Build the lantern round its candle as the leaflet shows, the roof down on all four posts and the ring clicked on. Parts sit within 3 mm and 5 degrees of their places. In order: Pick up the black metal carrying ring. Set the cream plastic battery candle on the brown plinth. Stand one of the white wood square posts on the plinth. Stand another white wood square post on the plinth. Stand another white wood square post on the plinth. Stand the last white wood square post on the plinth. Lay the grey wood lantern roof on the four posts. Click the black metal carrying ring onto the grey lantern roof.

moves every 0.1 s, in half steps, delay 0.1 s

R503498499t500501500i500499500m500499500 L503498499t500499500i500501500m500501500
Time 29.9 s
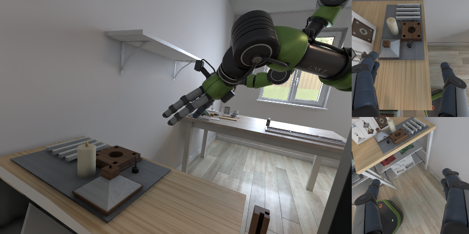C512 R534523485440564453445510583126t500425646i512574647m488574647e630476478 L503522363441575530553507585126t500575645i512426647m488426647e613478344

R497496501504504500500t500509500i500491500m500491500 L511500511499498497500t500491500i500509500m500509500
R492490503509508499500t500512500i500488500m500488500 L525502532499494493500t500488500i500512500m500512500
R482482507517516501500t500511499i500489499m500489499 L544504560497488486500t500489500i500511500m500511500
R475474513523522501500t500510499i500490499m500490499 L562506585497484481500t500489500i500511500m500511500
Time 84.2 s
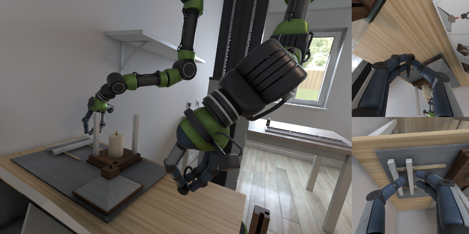C512 R409562426488593466590496457021t500480646i512519647m488519647e505484477 L504546325488596526404496471004t500510645i512488648m488489647e575469385

R503560499
R503542499
R502522501
hold
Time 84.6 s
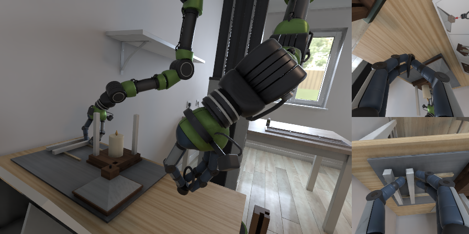C512 R409571426488593466590496457021t500481646i512519647m488519647e501483475 L504546325488596526404496471004t500510645i512488648m488489647e574469385

Rt500499500
hold
Rt500498500
Rt500503500i500495500m500496500
Rt500504500m500495500
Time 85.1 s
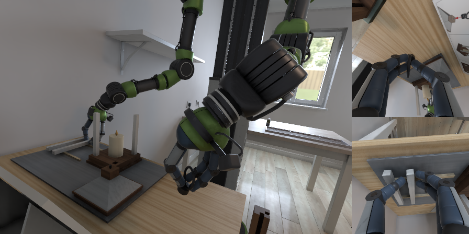C512 R409571426487593466590496457019t500481645i512518647m488518647e501483475 L504546325488596526404496471004t500510645i512488648m488489647e574469384

Ri500495500m500495500
Rt500504500i500494500m500495500
Rt500504501i500495500m500495500
Rt500499501i500499500m500498500
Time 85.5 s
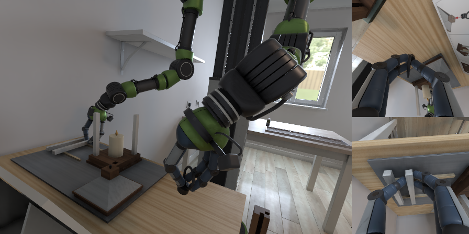C512 R409571426487593466590496457012t500484645i512513647m488513647e501483475 L504546325488596526404496471004t500510645i512488648m488489647e574469384

Rt500511495i500491496m500492496
Rt500522488i500482491m500483492
Rt500530482i500476487m500477488
hold
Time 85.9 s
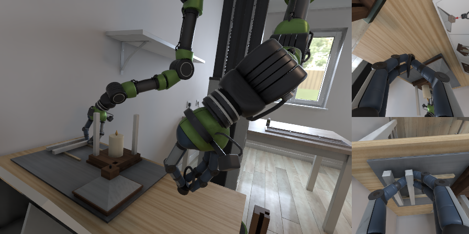C512 R409571426488593466590496457008t500487644i512511646m488512646e501483475 L504546325488596526404496471004t500510645i512488648m488489647e574469384

Rt500527484i500476487m500476488
Ri500475487
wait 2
R502474501
R503446497502500501500
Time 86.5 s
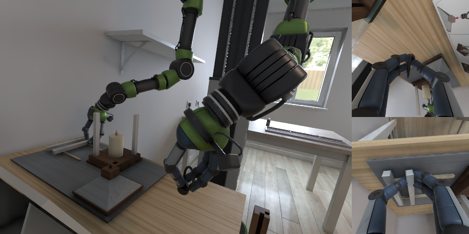C512 R409571426488593466590496457007t500487644i512511646m488512646e501483475 L504546325488596526404496471004t500510645i512488648m488489647e574469385

R507412488509494504500
R514392473519488506500
R519384460528482510500
R523386451536478513500
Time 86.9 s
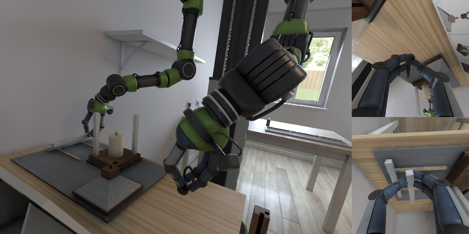C512 R409561424487594469591499459007t500487644i512511646m488512646e504484477 L504546325488596526404496471004t500510645i512488648m488489647e575469385

R525390445538476514500
R524392443539474514500
R526394444540474513500
R529398443540474513500
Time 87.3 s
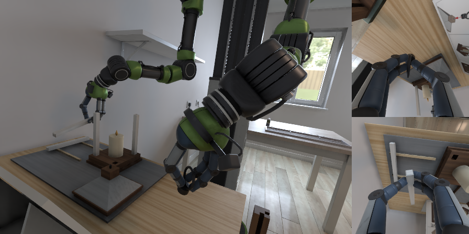C512 R413543416482598487595513472007t500487644i512511646m488512646e504484476 L504546325488596526404496471004t500510645i512488648m488489647e574469385

R534404440540474513500
R536410439540474513500
R539418438540474513500
R542424437540474513500
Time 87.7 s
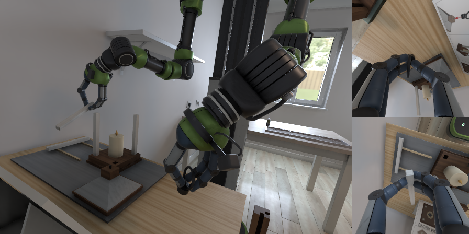C512 R418528408475597506596525491007t500487644i512511646m488512646e500483472 L504546325488596526404496471004t500510645i512488648m488489647e574469385

R544430438540472513500
R545438439540472513500t500526486
R546446441541472511500
R545454445539474510500
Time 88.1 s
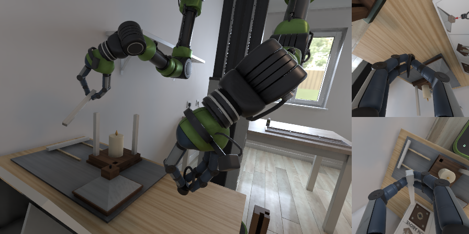C512 R424516398466591523594532512007t500487644i512511646m488512646e498482464 L504546325488596526404496471004t500510645i512488648m488489647e575469385

R542462452539474510500
R539470458540472508500
R536480465540472508500
R534488471541472506500
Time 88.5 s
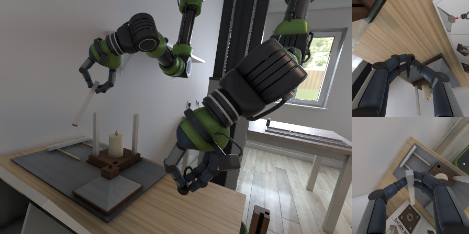C512 R431509389455581538588533536007t500487644i512511646m488512646e498481456 L504546325488596526404496471004t500510645i512488648m488489647e575469385

R532498476541472506500
R532504476541472506500
R535512480541472506500
R539522480541472506500
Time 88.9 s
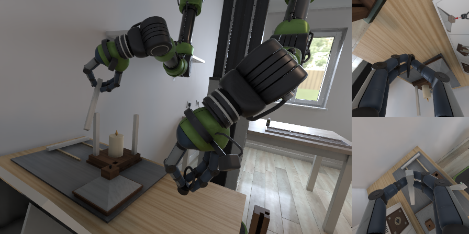C512 R435508386446570546580527553007t500487644i512511646m488512646e499480453 L504546325488596526404496471004t500510645i512488648m488489647e575469385

R545532480540472508500
R550542480542474509500
R554550479542474509500
R557558478542474509500
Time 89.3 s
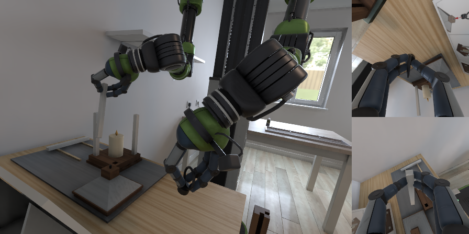C512 R442512382436556552570516570007t500487644i512511646m488512646e501480452 L504546325488596526404496471004t500510645i512488648m488489647e575469385

R557566478538474507500
R553572481536476508500
R540570487526482506500
R526564494
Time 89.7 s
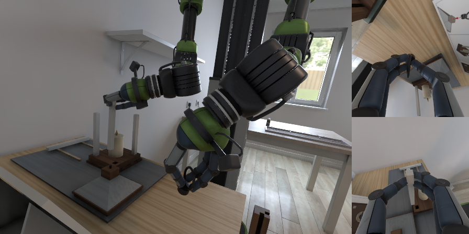C512 R451524378424539553558501582007t500487644i512511646m488512646e505478446 L504546325488596526404496471004t500510645i512488648m488489647e575469385

R513544499506494500500
hold
R501508503
hold
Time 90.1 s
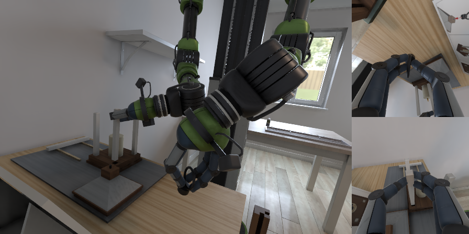C512 R454531378422535552555498584007t500487644i512511646m488512646e505478444 L504546325488596526404496471004t500510645i512488648m488489647e575469385

Ri500474486m500475487
hold
R501500503
R501506503500502500500
R501512503
R501516503502502501500
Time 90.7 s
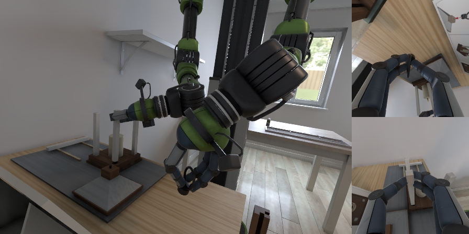C512 R454531378422536552555498584007t500487644i512511646m488512646e505478444 L505546325488596526404496471004t500510645i512488648m488489647e575469385

R501518503
R502520501
R501520503
R501520503
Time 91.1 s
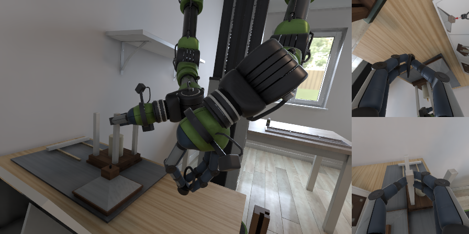C512 R454534378423535553555497583007t500487644i512511646m488512646e505477441 L504546325488596526404496471004t500510645i512488648m488489647e575469385

R501518503
hold
hold
R499502502
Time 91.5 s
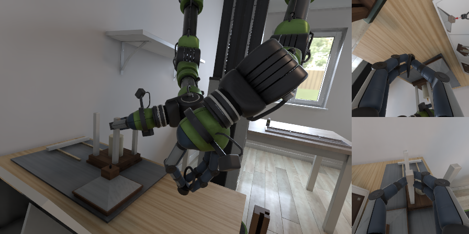C512 R454537378422535553555497583007t500487644i512511646m488512646e505476439 L505546325488596526404496471004t500510645i512488648m488489647e575469385

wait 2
Rt500525487
Rt500519491i500480490m500481491
Rt500507497i500493497m500493497
Rt500499500i500501500m500501500
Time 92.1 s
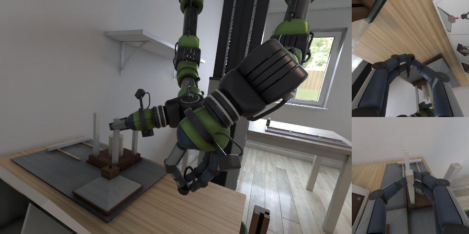C512 R454537378422535553555497583008t500487644i512511646m488512646e505475439 L505546325488596526404496471004t500510645i512488648m488489647e575469385

Rt500498500i500502500m500502500
Rt500498500i500503500m500503500
Rt500498500i500503500m500503500
R501498503t500498500
Ri500504500m500503500
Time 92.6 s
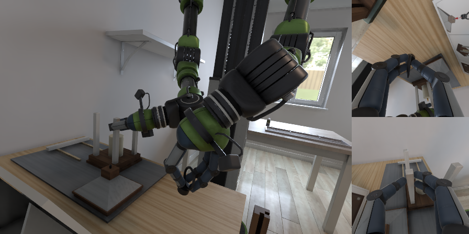C512 R454538378423535553555497583014t500484644i512515647m488515646e505476439 L504546325488596526404496471004t500510645i512488648m488489647e575469385

R504496502t500499501
R517486490t500498501m500502500
R532474481498502499500
R542456478492508499500
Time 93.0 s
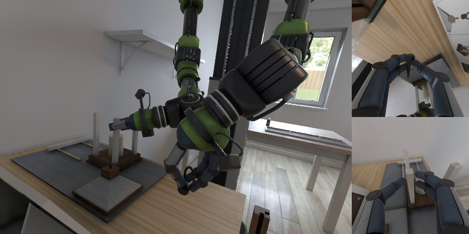C512 R455537377423535553555497583020t500481645i512519647m488518646e506475438 L504546325488596526404496471004t500510645i512488648m488489647e575469385

R538444488484516497500
R522440505475524498500
R501442524468530498500
R484448537467532497500
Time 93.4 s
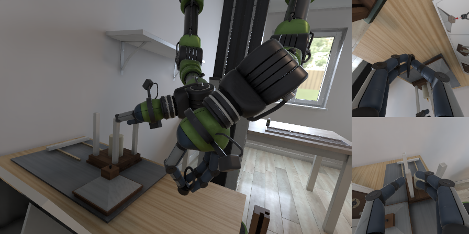C512 R460530375427540555561502579021t500481645i512519647m488519647e507475438 L505546325488596526404496471004t500510645i512488648m488489647e575469385

R477454545465534496500
R469462548465534496500
R464472550465534496500
R457482551463534495500
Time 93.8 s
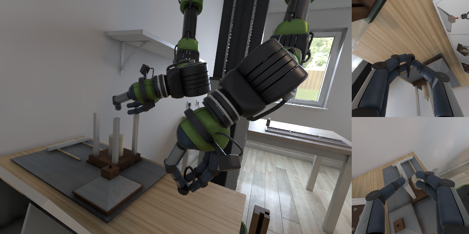C512 R457523381438553558574515565021t500481645i512519647m488519647e505478445 L504546325488596526404496471004t500510645i512488648m488489647e575469385

R451490553463534495500
R446500555463534495500
R441508558463534495500
R441514558463534495500
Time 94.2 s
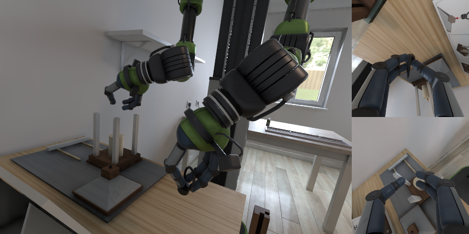C512 R449521390453568556587524544021t500481645i512519647m488519647e501480453 L505546325488596526404496471004t500510645i512488648m488489647e575469385

R439518557463532495500
R441522553463532495500
R441526551461530494500
R443532548460530492500
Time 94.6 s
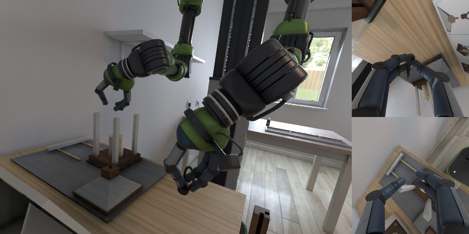C512 R439525398465581548594528522021t500481645i512519647m488519647e499482459 L504546325488596526404496471004t500510645i512488648m488489647e575469385

R444534546460530492500
R443538548460530492500
R439542546460528492500
R436550549460528492500
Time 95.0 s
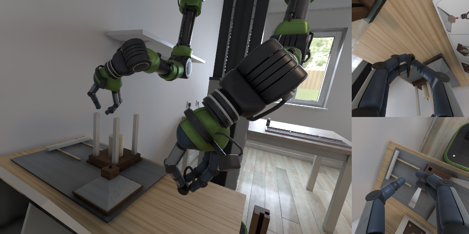C512 R430531405477591534597525500021t500481645i512519647m488519647e498482464 L504546325488596526404496471004t500510645i512488648m488489647e575469385

R431554549460528492500
R427560550460528492500
R420566551459528489500
R415570553459528489500
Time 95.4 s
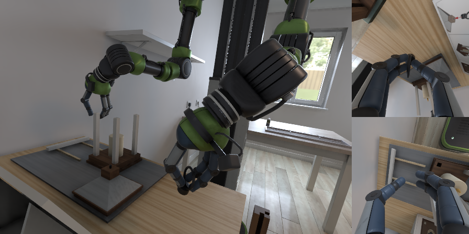C512 R420539410485597518597518482021t500481645i512519647m488519647e497483467 L504546325488596526404496471004t500510645i512488648m488489647e575469385

R412574554459528489500
R413576552460526492500
R415572551462524493500
R430560542468520493500
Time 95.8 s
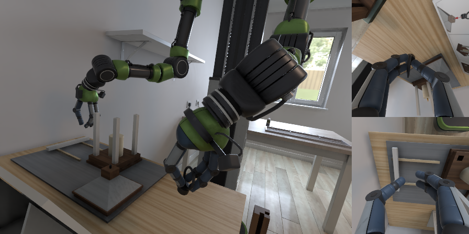C512 R406551418493600498593505465021t500481645i512519647m488519647e493482467 L504546325488596526404496471004t500510645i512488648m488489647e575469385

R445544533476516494500
R467526521486510498500
R485512511
R498504506497502501500
